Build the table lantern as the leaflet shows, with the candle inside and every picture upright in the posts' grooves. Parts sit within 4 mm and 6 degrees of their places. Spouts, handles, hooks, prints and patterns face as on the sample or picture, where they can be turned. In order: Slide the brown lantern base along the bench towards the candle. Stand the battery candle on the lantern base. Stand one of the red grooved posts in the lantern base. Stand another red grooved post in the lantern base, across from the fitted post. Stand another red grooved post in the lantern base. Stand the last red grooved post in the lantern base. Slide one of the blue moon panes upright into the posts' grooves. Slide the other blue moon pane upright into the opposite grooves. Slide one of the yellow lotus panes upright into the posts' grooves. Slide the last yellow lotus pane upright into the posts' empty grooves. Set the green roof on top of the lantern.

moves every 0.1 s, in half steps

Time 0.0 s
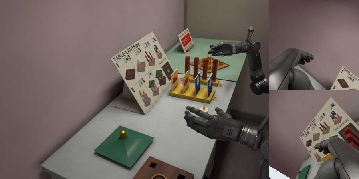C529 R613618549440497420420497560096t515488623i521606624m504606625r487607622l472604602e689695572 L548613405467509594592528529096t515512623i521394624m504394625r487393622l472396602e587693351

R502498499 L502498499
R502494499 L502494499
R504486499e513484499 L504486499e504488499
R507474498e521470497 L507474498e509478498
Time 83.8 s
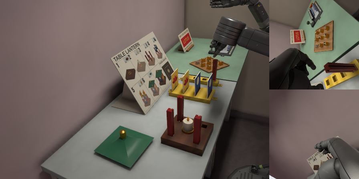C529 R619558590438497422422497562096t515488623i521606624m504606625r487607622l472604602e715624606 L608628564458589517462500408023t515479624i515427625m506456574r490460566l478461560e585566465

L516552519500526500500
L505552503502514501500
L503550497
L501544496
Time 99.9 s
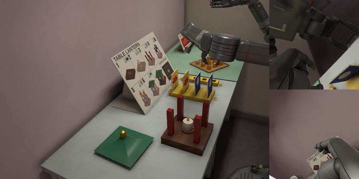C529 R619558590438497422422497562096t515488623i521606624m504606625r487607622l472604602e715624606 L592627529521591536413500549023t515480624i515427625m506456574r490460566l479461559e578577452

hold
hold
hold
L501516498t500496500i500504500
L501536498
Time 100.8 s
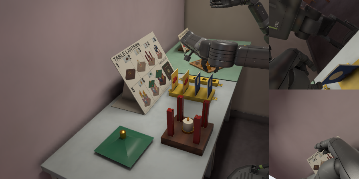C529 R619558590438497422422497562096t515488623i521606624m504606625r487607622l472604602e715624606 L592638528521591536413500549015t515475624i515432625m506456574r490460566l479461559e577583453

L501548496t500497500i500503500
L501548498t501491498i501510498m500500499r500500499l500500499
L501544498t500499500i500501500m499500500r500499500l500500501
L501534496t501494499i501507499m500500499r500500499l500500499
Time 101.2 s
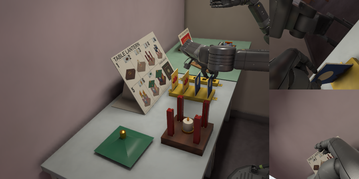C529 R619558590438497422422497562096t515488623i521606624m504606625r487607622l472604602e715624606 L592649528521591536413500549006t515468623i516439624m506456574r490460565l479461559e577589453

L501520496t499503501i499496501m500500501r500500501l500500501
hold
hold
hold
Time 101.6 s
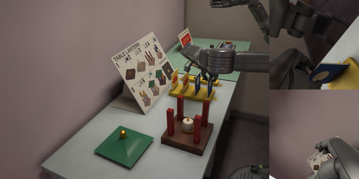C529 R619558590438497422422497562096t515488623i521606624m504606625r487607622l472604602e715624606 L592652528521591536413500549010t515471624i515436625m506456575r490460566l479461560e577591453

L499496498t500498500i500502500
L497496497t500495500i500504500e501492504
Li500505500
Lt500496500i500505500
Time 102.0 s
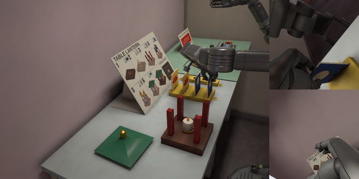C529 R619558590438497422422497562096t515488623i521606624m504606625r487607622l472604602e715624606 L591651528521591536413500549004t515467624i516440625m506456575r490460566l479461560e577590454

L501498498t500496500i500505500
Li501505500
Lt500496500i501505500
Lt500496500i501505500
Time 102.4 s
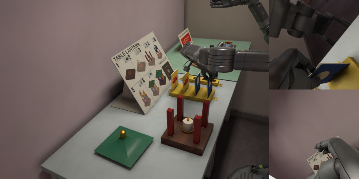C529 R619558590438497422422497562096t515488623i521606624m504606625r487607622l472604602e715624606 L591651529521591536413500549000t515463624i516445626m506456575r490460566l479461560e577590454

Lt500496500i500504500
Lt500499500i500503499
Lt501495498i501507497m500500498r500500499l500500499
Lt501490496i502510496m500500497r500500497l501500497
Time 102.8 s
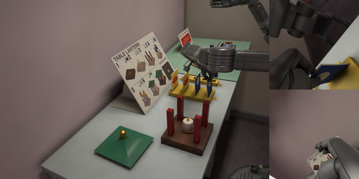C529 R619558590438497422422497562096t515488623i521606624m504606625r487607622l472604602e715624606 L591651529521591536413500549000t515464625i517450625m506456574r490460566l478461560e577590454

Lt502486495i502508496m500500497
Li501506497m500500497r500500497
L501496496t501488496i501506497m500500497r500500497l501500497
L501478496i501506497m500500497
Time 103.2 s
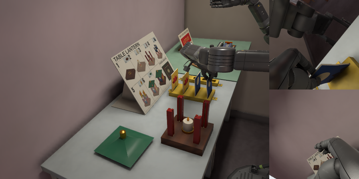C529 R619558590438497422422497562096t515488623i521606624m504606625r487607622l472604602e715624606 L591651528521591536413500549000t515464625i517450625m506456570r490460562l479461556e577590454

L499458496i501506497m500500497r500500497
L501446496500496500500i501506497m500500497r500500497l500500498
L501442496500490500500
L500436492500478500500i501506497m500500497r500499497l500500498
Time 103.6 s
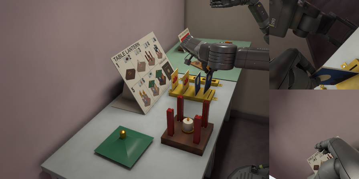C529 R619558590438497422422497562096t515488623i521606624m504606625r487607622l472604602e715624606 L591640528519591537411500545000t514464624i517450625m506456566r490460559l479461554e577585452

L498430485502468501500
L494434476502464501500
L490438468502462501500t503487496i501506497m500499498r499499499l500499499
L486446461502460501500
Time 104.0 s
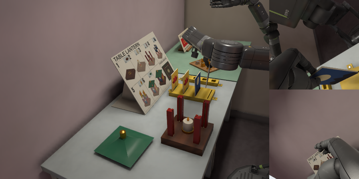C529 R619558590438497422422497562096t515488623i521606624m504606625r487607622l472604602e715624606 L589627524507591541402499519000t515464624i517450625m506455564r490459557l479460552e575579439

L482454452502460501500
L478464444502462501500i501505497r500499499l500499499
L474470437502462501500
L471478430500462500500e517490405
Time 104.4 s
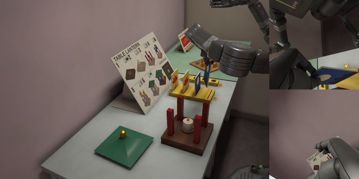C529 R619558590438497422422497562096t515488623i521606624m504606625r487607622l472604602e715624606 L584620512494590543400498491000t515463624i517450625m506455563r490458556l478459551e577576420

L468482425500460500500e524490403
L470484428502462501500
L473484433502462501500
L476482436502460501500
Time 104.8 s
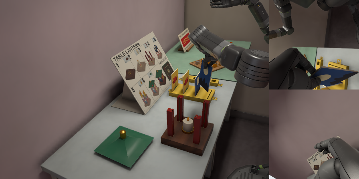C529 R619558590438497422422497562096t515488623i521606624m504606625r487607622l472604602e715624606 L578617499484590541406498466000t515463624i517450625m506455563r490458556l478459551e583576401

L479480440502460501500
L480480445502462501500
L479478447500462500500e537502440
L482478450500460500500e537502446
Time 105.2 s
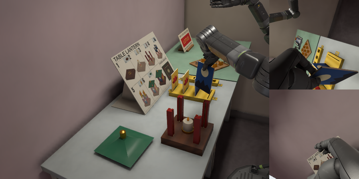C529 R619558589438497422422497562096t515488623i521606624m504606625r487607622l472604602e715624606 L572612485471589534421499438000t515463624i517450625m506455563r490458556l478459551e590577387

L484476452502460501500e539506448
L485476457502462501500
L486476459502462501500
L488476461502462501500
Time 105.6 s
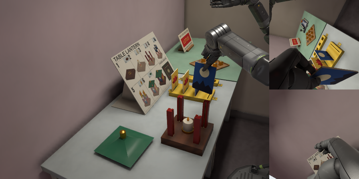C529 R619558589438497422422497562096t515488623i521606624m504606625r487607622l472604602e715624606 L569608476462589526442500418000t515463624i517450625m506455563r490458556l478459551e598579377

L488474461502460501500
L487472463502460501500
L489474464502462501500
L489474466502462501500t504487496i501505498r500499499l500499500
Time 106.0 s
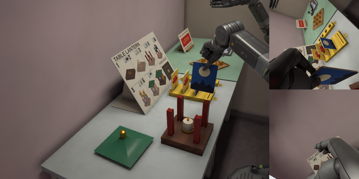C529 R619558589438497422422497562096t515488623i521606624m504606625r487607622l472604602e715624606 L566602468456588516467501405000t515463624i517450625m506455563r490458556l478459551e604582371

L490474466502462501500
L490472468502460501500
L491472471504460501500
L491472473504460501500
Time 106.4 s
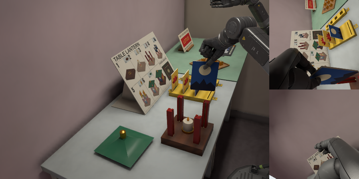C529 R619558589438497422422497562096t515488623i521606624m504606625r487607622l472604602e715624606 L564597461452588505495503400000t515463625i518450625m506455563r490457555l478458551e607584368

L491472471502460501500
L491472473502460499500
L492472475502462499500
L492476475502462501500
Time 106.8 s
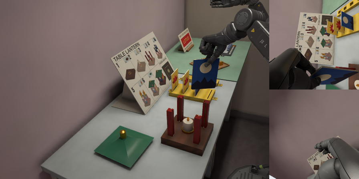C529 R619558589438497422422497562096t515488623i521606624m504606625r487607622l472604602e715624606 L562591455453588493524505403000t515463625i518450625m506455563r490457555l478458551e608583368

L492480475504462501500
L492484475504460499500
L492490477502460499500
L491496479502462501500e499484504
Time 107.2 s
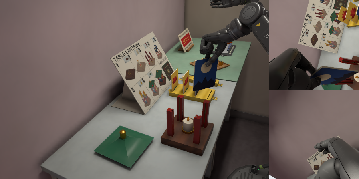C529 R619558589438497422422497562096t515488623i521606624m504606625r487607622l472604602e715624606 L560589449457589483551508414000t515463625i518450625m506455563r490457555l478458551e608582368

L493502481504462501500
L493508481504460499500
L495520482502460499500t504486495i500504498
L494530484502460499500
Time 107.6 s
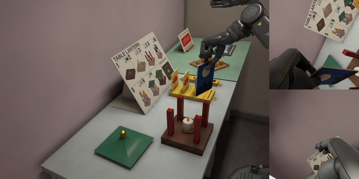C529 R619558589438497422422497562096t515488623i521606624m504606625r487607622l472604602e715624606 L559592445463589474573510432000t515463624i517450625m506455563r490457555l478458551e607580369

L493538488504462499500
L494546490504466499500
L498552493504468499500
L499548498502476501500
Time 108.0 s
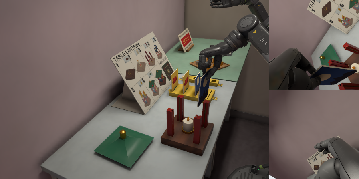C529 R619558589438497422422497562096t515488623i521606624m504606625r487607622l472604602e715624606 L559602443471590469587511452000t516463624i517450625m506455563r490457555l478458551e605580370

L498536499500484500500
L500518500500492500500
hold
hold
hold
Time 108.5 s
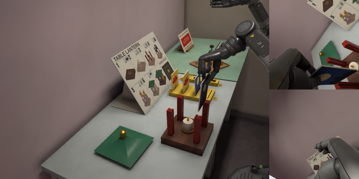C529 R619558589438497422422497562096t515488623i521606624m504606625r487607622l472604602e715624606 L559605442473590467589512457000t516463624i517450625m506455563r490457555l478458551e604580371

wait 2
L499500502
hold
L499500502
hold
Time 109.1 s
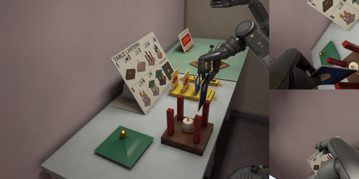C529 R619558589438497422422497562096t515488623i521606624m504606625r487607622l472604602e715624606 L558606443473590467589512457000t516463624i517450625m506455563r490457555l478458551e604580371

hold
L498504501498498493500
L495510503497496489500
L495514503496498491500
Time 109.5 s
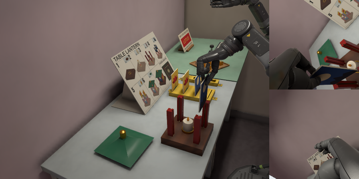C529 R619558589438497422422497562096t515488623i521606624m504606625r487607622l472604602e715624606 L558607443477591466590507458000t516463624i517450625m506455563r490457555l478458551e603579373

L498512501
L500508500
hold
hold
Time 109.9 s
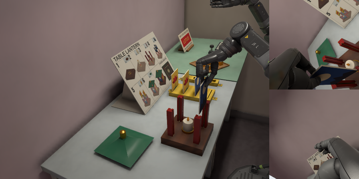C529 R619558589438497422422497562096t515488623i521606624m504606625r487607622l472604602e715624606 L558609443478591465591505458000t516463624i517450625m506455563r490457555l478458551e602579373

hold
L500502500
L498504499
L501508498
L501510498
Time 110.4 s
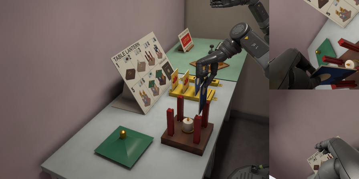C529 R619558589438497422422497562096t515488623i521606624m504606625r487607622l472604602e715624606 L558610443478591465591505458000t516463624i517450625m506455563r490457555l478458551e603580373

L500512500
L500512500
hold
hold
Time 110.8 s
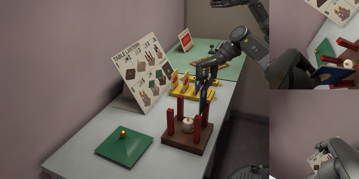C529 R619558589438497422422497562096t515488623i521606624m504606625r487607622l472604602e715624606 L558612443478591465591505458000t516463624i517450625m506455563r490457555l478458551e603581372

hold
L500510500
L500522500
L502534501
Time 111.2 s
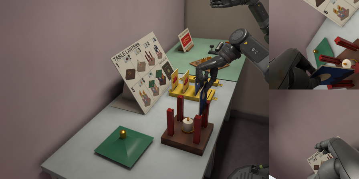C529 R619558589438497422422497562096t515488623i521606624m504606625r487607622l472604602e715624606 L558615443478591465591505458000t516463624i517450625m506455563r490457555l478458551e603582372

L500542500500498500500t503487495i501505497
L500552500
L500560500
L500562500
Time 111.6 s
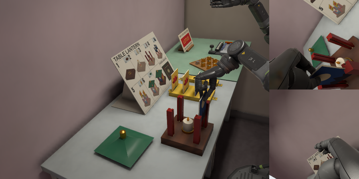C529 R619558589438497422422497562096t515488623i521606624m504606625r487607622l472604602e715624606 L558627443479591465591505459000t515463624i517450625m506455563r490457555l478458551e603584372

L501564498e502506499
L501562498
L500556500
L502546501
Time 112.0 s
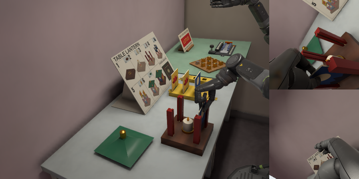C529 R619558589438497422422497562096t515488623i521606624m504606625r487607622l472604602e715624606 L558640443479591465591505459000t515463624i517450625m506455563r490457555l478458551e602586372

L500536500
L500520500
hold
hold
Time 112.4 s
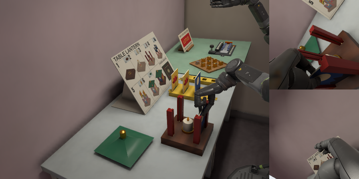C529 R619558589438497422422497562096t515488623i521606624m504606625r487607622l472604602e715624606 L558643443479591465591505459000t515463624i517450625m506455563r490457555l478458551e602587372

Lt502490497i500504499
Lt501497499i500501500
L500498500t500501500i500499500
Lt500502500i500499500
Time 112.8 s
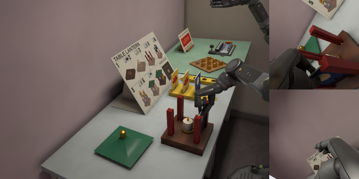C529 R619558589438497422422497562096t515488623i521606624m504606625r487607622l472604602e715624606 L558643443479591465591505459000t515465624i517449625m506455563r490457555l478458551e602587372

Lt500502500i500498500
Lt501501500
Lt501504500i499491502m500500502r500501502l500501501
Lt501511500i498480500m500501505l500500503
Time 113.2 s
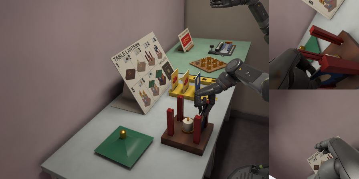C529 R619558589438497422422497562096t515488623i521606624m504606625r487607622l472604602e715624606 L558643443479591465591505459002t515468624i517448626m506455564r490458556l478458551e602587372

Li497478500m500502507r500501505l500501504
Lt500505500i499490498m500501508l501502506
Lt500499500i500499499r500501507
Lt499496500i500504500m500500502l501501502
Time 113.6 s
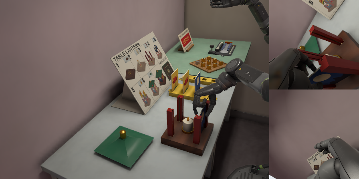C529 R619558589438497422422497562096t515488623i521606624m504606625r487607622l472604602e715624606 L558643443479591465591505459015t515475624i515433625m506457572r490459563l478461558e602587372

Lt500496500m500500502r500502503l500500502
Lr500500502
Lt500498500
L500492500l501500501
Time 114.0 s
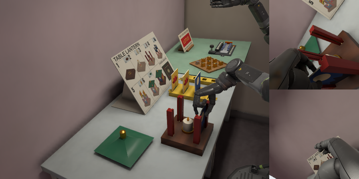C529 R619558589438497422422497562096t515488623i521606624m504606625r487607622l472604602e715624606 L558643443479591465591505459011t515472624i515435625m506457574r490460566l478460559e602587372

L500484500
L500470500
L502458501
L502450509
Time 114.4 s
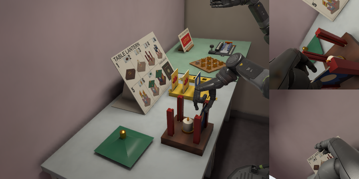C529 R619558589438497422422497562096t515488623i521606624m504606625r487607622l472604602e715624606 L558636443479591465591505459010t515471624i515435625m506457574r490459566l479460559e602586372

L503452521
L504458553498502499500
L507468583
L509480604499502498500
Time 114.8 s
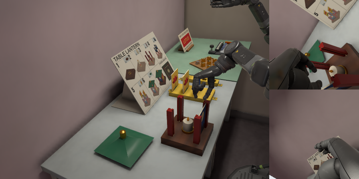C529 R619558589438497422422497562096t515488623i521606624m504606625r487607622l472604602e715624606 L559629456479591464590505458010t515471624i515435625m506457574r490459566l479460559e595579381

L510490610499502498500e436446615
L513494613498504499500e444452622
L516496610e455464620
L518498609500502500500e465476621
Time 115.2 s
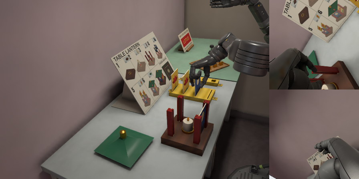C529 R619558590438497422422497562096t515488623i521606624m504606625r487607622l472604602e715624606 L561628480479591464590503456010t515471624i515435625m506457574r490459566l479460559e582569406

L520500611501502498500e473484621
L521504607e485488618
L525508606498504499500
L530508605
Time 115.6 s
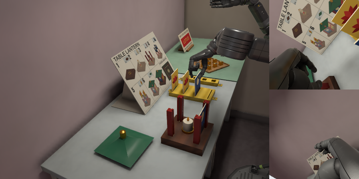C529 R619558590438497422422497562096t515488623i521606624m504606625r487607622l472604602e715624606 L565629503479590463589502454010t515471624i515435625m506457574r490459566l479460559e578567431

L532512604500504500500
L535516601e514508609
L537518599501504498500e521510605
L537524595e525518600
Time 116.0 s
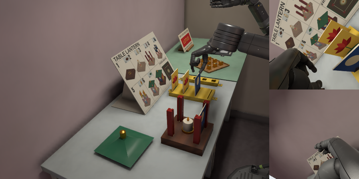C529 R619558590438497422422497562096t515488623i521606624m504606625r487607622l472604602e715624606 L572633525479590463588501452010t515471624i515435625m506457574r490459566l479460559e581568455

L535534586500504500500e527528592
L526540563500504500500
L517548538
L507550514500502500500
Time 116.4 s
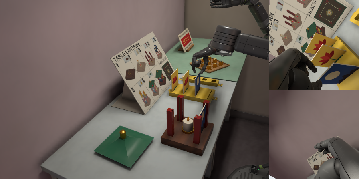C529 R619558590438497422422497562096t515488623i521606624m504606625r487607622l472604602e715624606 L577642538479590462587500451010t515471624i515435625m506457574r490459566l479460559e585575470

L502548501
L499542496
L501536496
L501520498
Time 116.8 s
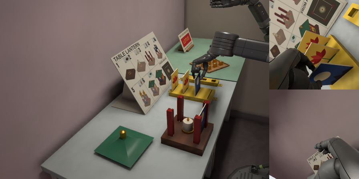C529 R619558590438497422422497562096t515488623i521606624m504606625r487607622l472604602e715624606 L577651538478590462587500450010t515471624i515435625m506457574r490459566l479460559e585581472

hold
hold
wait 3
L501496496
L502496494
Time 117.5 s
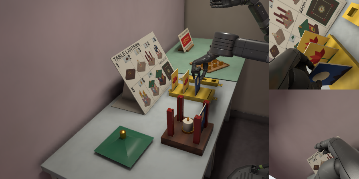C529 R619558590438497422422497562096t515488623i521606624m504606625r487607622l472604602e715624606 L577651538478590462587500450010t515471624i515435625m506457574r490459566l479460559e585581472

hold
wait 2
Lt500495500i501505500
hold
Lt500495500i501505500
